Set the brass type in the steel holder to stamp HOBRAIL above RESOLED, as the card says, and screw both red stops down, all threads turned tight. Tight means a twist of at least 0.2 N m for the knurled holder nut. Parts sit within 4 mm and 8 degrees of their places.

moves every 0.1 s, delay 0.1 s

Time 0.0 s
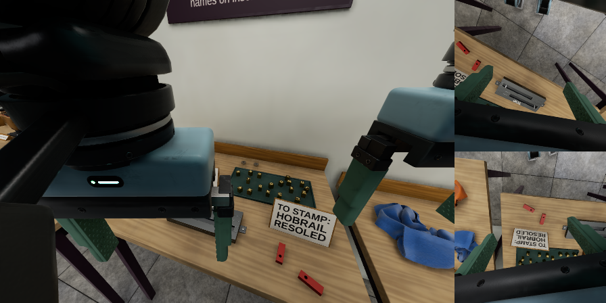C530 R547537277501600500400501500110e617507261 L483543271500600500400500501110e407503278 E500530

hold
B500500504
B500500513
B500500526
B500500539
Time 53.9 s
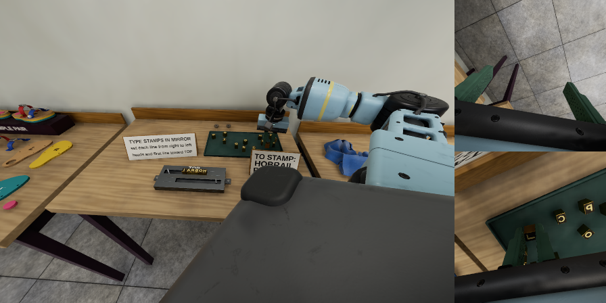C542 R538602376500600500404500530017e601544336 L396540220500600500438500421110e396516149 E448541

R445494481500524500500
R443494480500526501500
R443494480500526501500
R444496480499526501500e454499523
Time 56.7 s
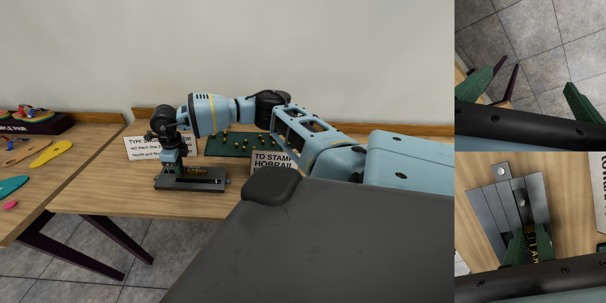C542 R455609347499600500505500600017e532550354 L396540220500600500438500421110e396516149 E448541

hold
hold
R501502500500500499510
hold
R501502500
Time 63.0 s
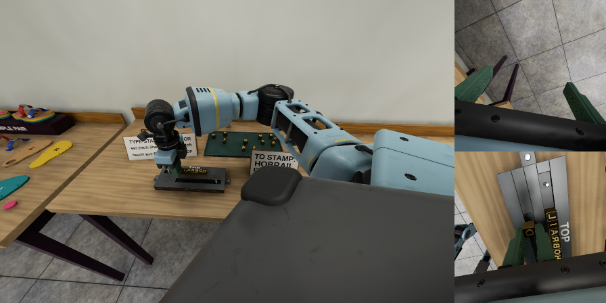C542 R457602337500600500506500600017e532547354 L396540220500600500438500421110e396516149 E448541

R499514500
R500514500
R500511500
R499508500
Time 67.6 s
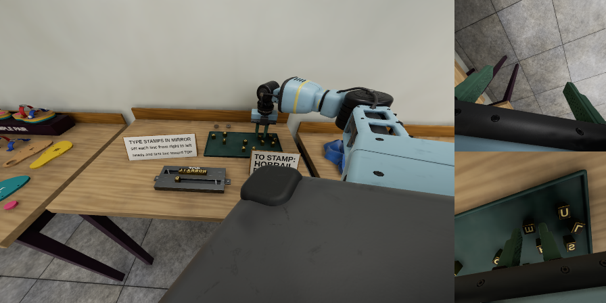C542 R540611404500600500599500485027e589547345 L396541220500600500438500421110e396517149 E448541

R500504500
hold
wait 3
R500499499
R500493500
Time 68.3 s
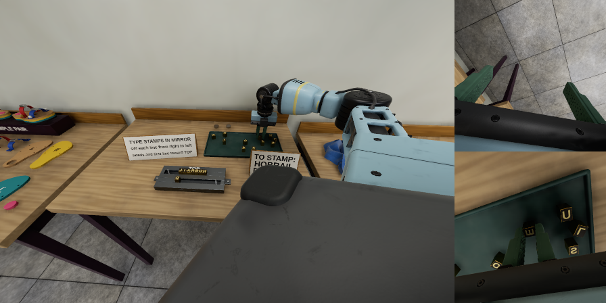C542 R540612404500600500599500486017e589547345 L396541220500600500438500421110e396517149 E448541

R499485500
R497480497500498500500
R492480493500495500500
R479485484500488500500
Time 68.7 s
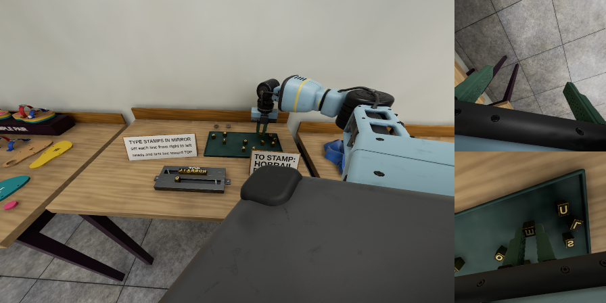C542 R539605403500600500599500488017e589546344 L396541220500600500438500421110e396517149 E448541

R467492473500481500500
R458494465500476500500
R455494463499474500500
R455494462499473500500
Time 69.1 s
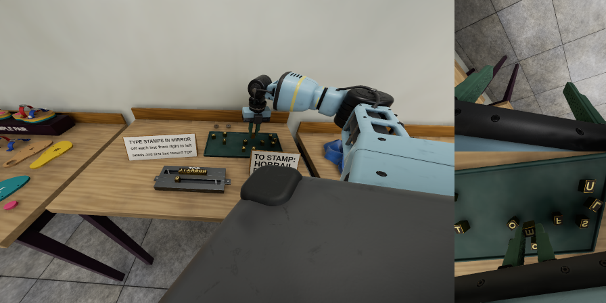C542 R524601391500600501598500518017e586546346 L396541220500600500438500421110e396517149 E448541

R455494462500472500500
R454496461500472500500e476501511
R454497461499473500500e470499512
R453498462499473500500
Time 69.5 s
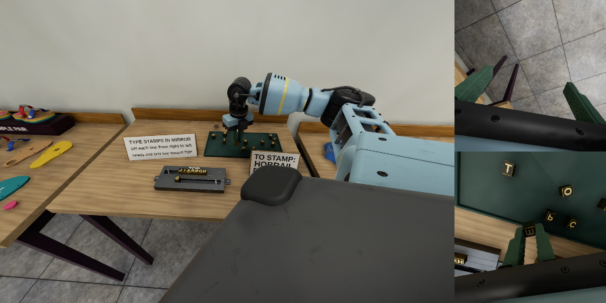C542 R505599374500600501583499556017e576547350 L396541220500600500438500421110e396516149 E448541

R454501462500473500500
R455503462500473500500
R455503461500473501500
R455504462499474501500
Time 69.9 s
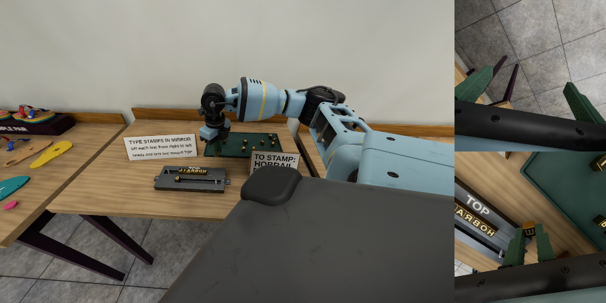C542 R485599357501600501553499585017e559549355 L396541220500600500438500421110e396517149 E448541

R454505462499473500500
R457504464500475500500e452503500
R463503469500478500500e459500498
R475502479500485501500
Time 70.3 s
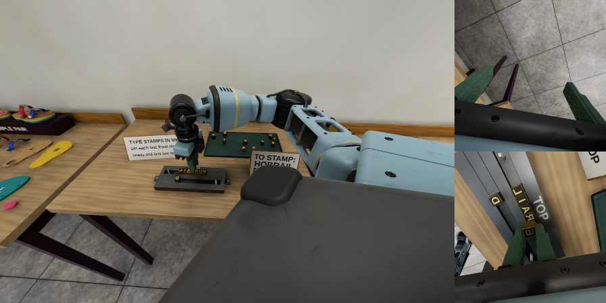C542 R466601341501600500516500599017e539551355 L396541220500600500438500421110e396517149 E448541

R488501489500493501500
R496500497
R499500500500499500500
hold
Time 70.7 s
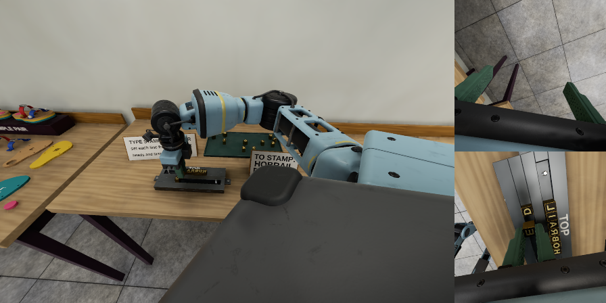C542 R460602337500600500506500600017e535551354 L396541220500600500438500421110e395517149 E448541

hold
R501503500e500507502 Le499506502
R502506500
R502511500
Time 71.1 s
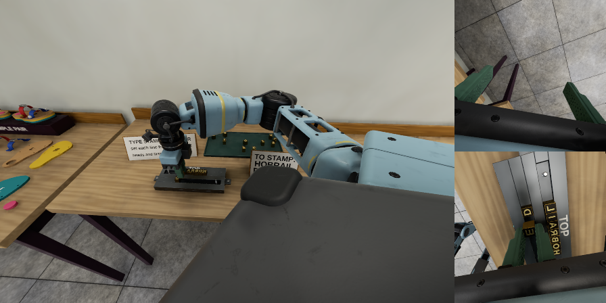C542 R462601336500600500505500600017e536551354 L396539220501600500438500421110e396516149 E448541

R499511501
R500516500
R500512500
R499509500
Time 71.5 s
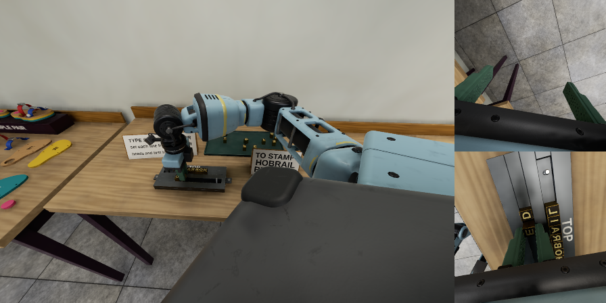C542 R462606336500600500505500600017e536553354 L396538220500600500438500421110e396515149 E448541

R497506500
R497503500
R498503500
hold
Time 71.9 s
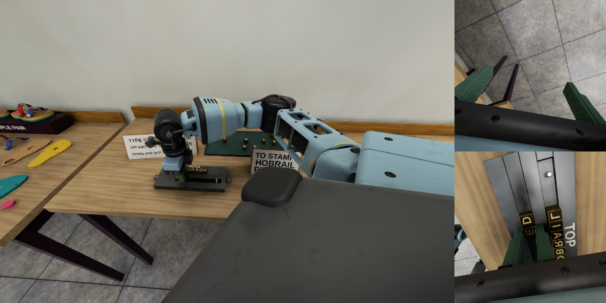C542 R461607337500600501505499600017e535554354 L396538220500600500438500421110e396516149 E448541

hold
R499503500500500500510
hold
hold
hold
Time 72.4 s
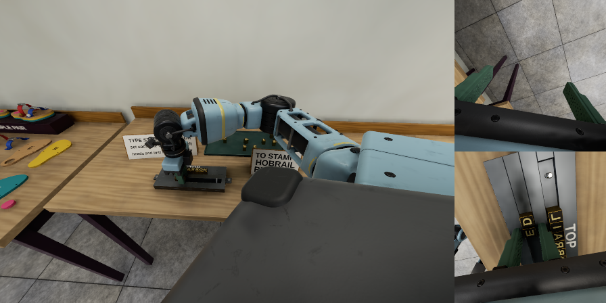C542 R461608336500600501505499600027e535554354 L396538220500600500438500421110e396515149 E448541

R500498500
R502490502500502500500
R506483505500506500500
R519486512499520500500
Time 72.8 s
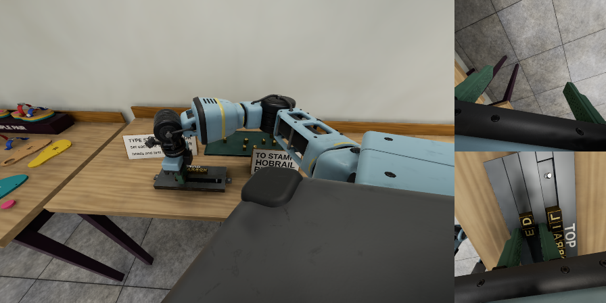C542 R461605337500600501508499600027e536552354 L396538220500600500438500421110e396515149 E448541

R532492520499535500500
R542495527500545500500
R547495530500550500500e550492499
R548495531500553500500
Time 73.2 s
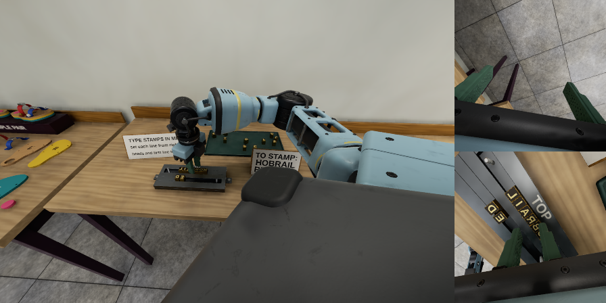C542 R476602346500600500559500581027e555550355 L396538220500600500438500421110e396516149 E448541

R548495531500553500500
R548495531499552500500
R548496531499552500500
R548498531500553499500
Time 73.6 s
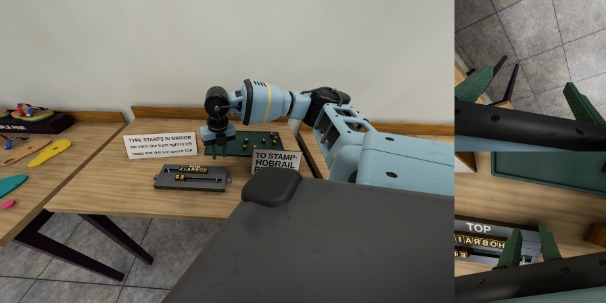C542 R497599360499600500599501514027e576548350 L396538220500600500438500421110e396515149 E448541

R548498531500553499500
R548500531500553500500
R548501531500553500500
R548503531500553500500
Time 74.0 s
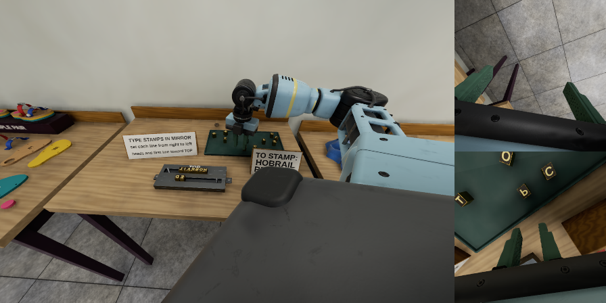C542 R518599373500600500579500438027e591545343 L396538220500600500438500421110e396515149 E448541

R548504531500553500500
R549504531500552500500
R549504532500552500500
R548504531500552500500
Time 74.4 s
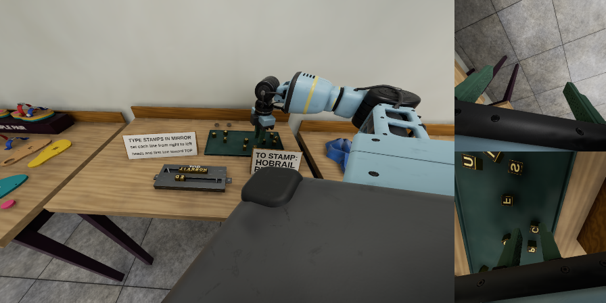C542 R539600387500600500511500401027e599543338 L396538220500600500438500421110e396515149 E448541

R544504529500549500500e508500494
R534503521500537500500e505501497
R521501513501524499500e503501498
R510500507501511499500
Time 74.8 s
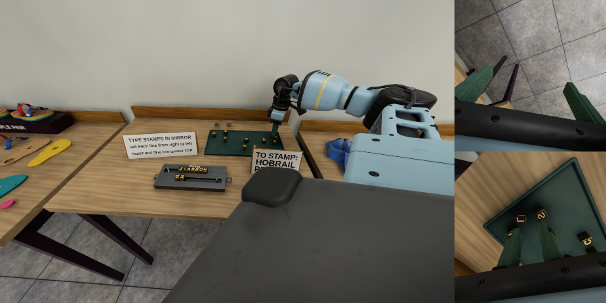C542 R556602398499600500449499414027e601543336 L396538220500600500438500421110e396515149 E448541

R502501502500503500500
hold
hold
R500503499500500500500
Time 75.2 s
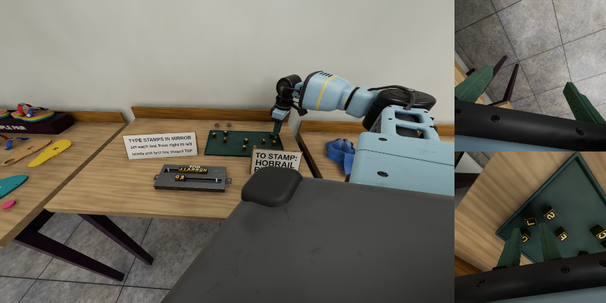C542 R557602399500600500444500417027e601543336 L396538220500600500438500421110e396516149 E448541

R500507499500501500500
R500512500
R499515500500501500500
R500513500
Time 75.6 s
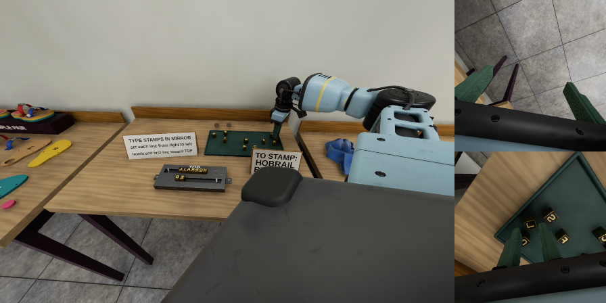C542 R557606399500600500443500418027e601543336 L396538220500600500438500421110e396516149 E448541

R500508500
R499504499
R499501499500500500473
R500500499
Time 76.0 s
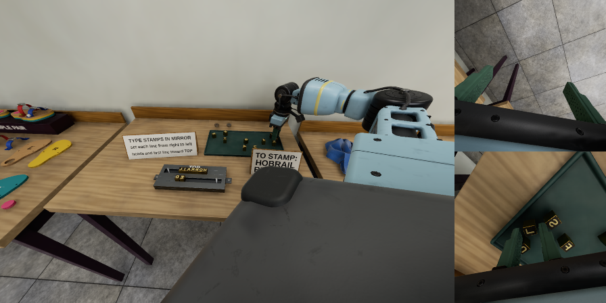C542 R557609398500600500442500418027e601543336 L396538220500600500438500421110e396516149 E448541

hold
hold
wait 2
R500499500
R500493500
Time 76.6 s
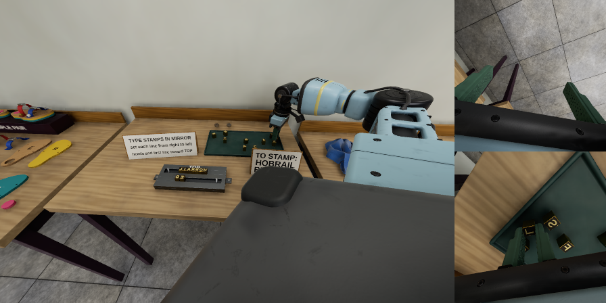C542 R557609398500600500442500418017e601543336 L396538220500600500438500421110e396516149 E448541

R499485500500499500500
R497480498500496500500
R492480494500491500500
R479486486500477499500
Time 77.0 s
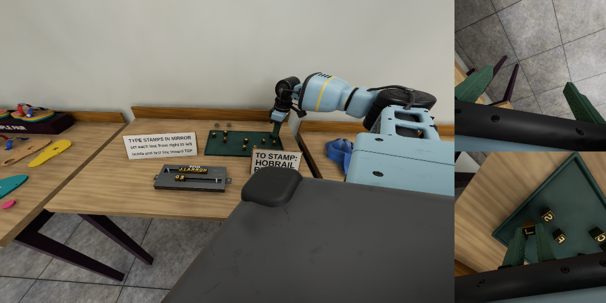C542 R555602397500600500448500415017e601543336 L396538220500600500438500421110e396516149 E448541

R467492478500462499500
R459495473500453500500
R456495470500449500500
R454495469499447500500
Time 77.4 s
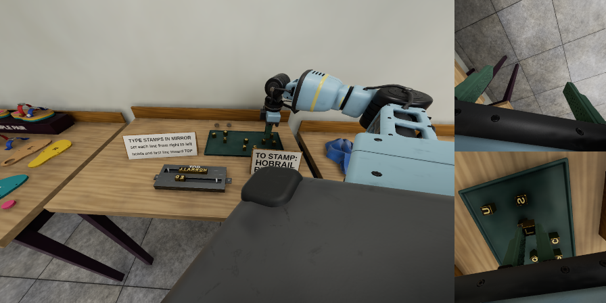C542 R539599386500600501511501401017e599543338 L396538220500600500438500421110e396516149 E448541

R454495469499447500500
R454496469500447500500
R455496469500448500500
R455497469500448500500
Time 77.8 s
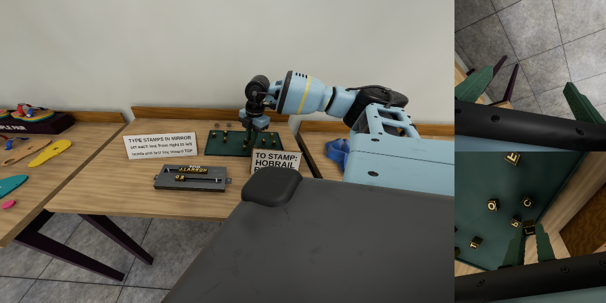C542 R519597373500600500579500439017e590545344 L396538220500600500438500421110e396516149 E448541

R455499469500447500500e469503517
R455501469500447500500
R454500469500447500500
R456503469500448500500
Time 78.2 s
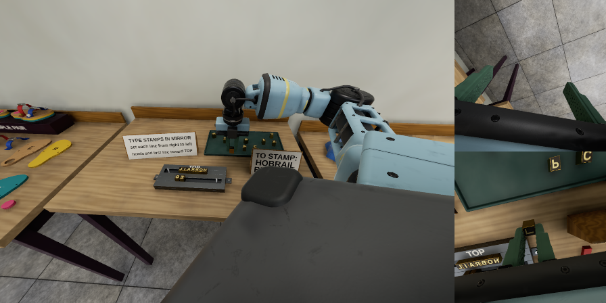C542 R499597359500600500599500515017e575547350 L396538220500600500438500421110e396516149 E448541

R455504469500447500500
R455504470500448500500e455503510
R455504470500448500500
R457503470500449500500
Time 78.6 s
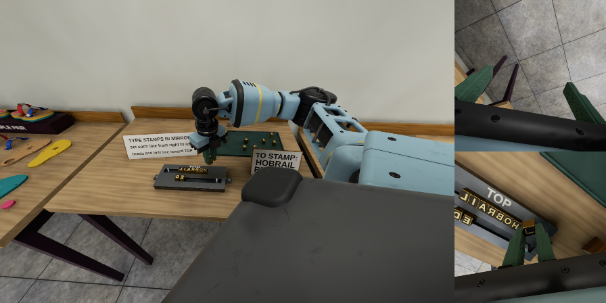C542 R480598346501600501558499581017e556549355 L397538220500600500438500421110e396515149 E448541

R459503471500452500500
R470502480500465501500
R483501488500479501500
R493500495499490500500
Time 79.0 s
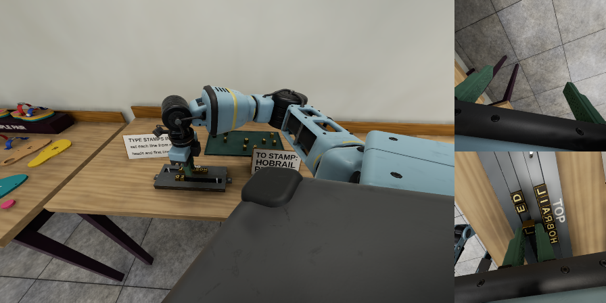C542 R467599336500600501507499600017e541551355 L397538220500600500438500421110e396515149 E448541

R498500499
R500500500
hold
R500501500
R500503500
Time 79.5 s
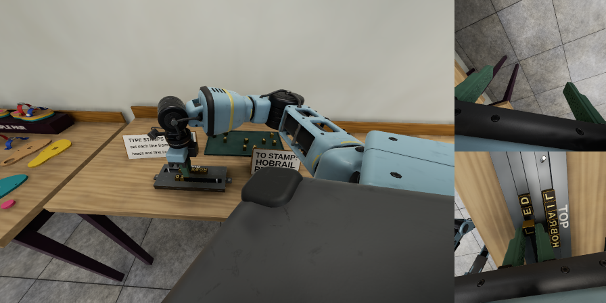C542 R466599336501600500505500600017e540551355 L397538220500600500438500421110e396515149 E448541

R500506500
R500510501
R500514501
R500514500
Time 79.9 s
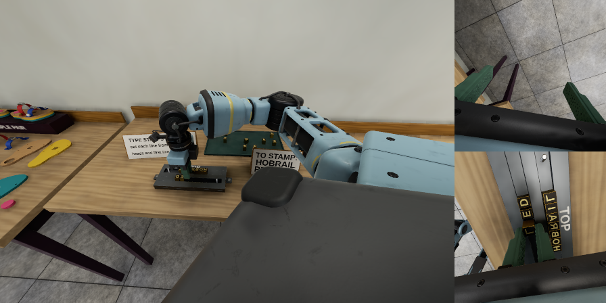C542 R466603336501600500505500600017e540553354 L397538220500600500438500421110e396515149 E448541

R500512500
R498509500
R496506500
R497503500
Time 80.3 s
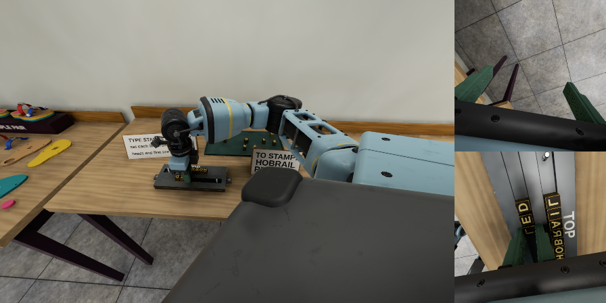C542 R465607336500600500505500600017e539554354 L397538220500600500438500421110e396515149 E448541

hold
R499503500
hold
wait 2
R500503500500500500510
